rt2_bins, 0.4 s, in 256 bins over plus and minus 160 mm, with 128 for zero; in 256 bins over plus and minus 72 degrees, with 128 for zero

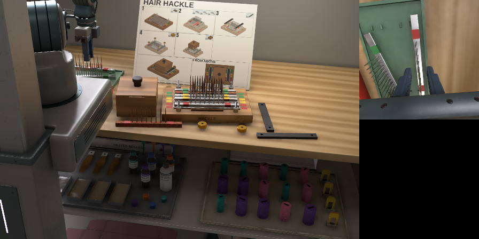R 653 110 66, -1 0 -100, 100 -3 -1, 28. Base. Camera -883 -466 716, 86 13 -49, 16 -99 2

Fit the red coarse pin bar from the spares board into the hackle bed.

0 128 128 123 128 128 128 191 128 128 128
